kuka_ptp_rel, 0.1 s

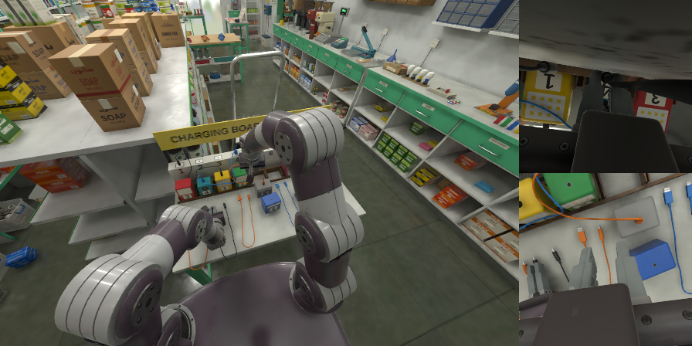R joints -10 20 6 106 -14 28 29, 510 -134 229, 35 -5 -94, -14 -99 0, 24. L joints -28 20 87 65 -147 54 -5, 495 74 18, 87 5 -48, -5 100 0, 10. Torso joints 697. Base. Camera 17 -22 771, 64 -19 -74, -29 -96 0

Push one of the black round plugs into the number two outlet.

R: PTP_REL {A1 -0.03, A2 -0.09, A3 0.01, A4 0.09, A5 -0.06, A6 -0.03, A7 0.08}
L: PTP_REL {A1 -0.42, A2 -1.92, A3 0.49, A4 1.67, A5 0.34, A6 0.26, A7 0.12}
L: GRIP(0.0)
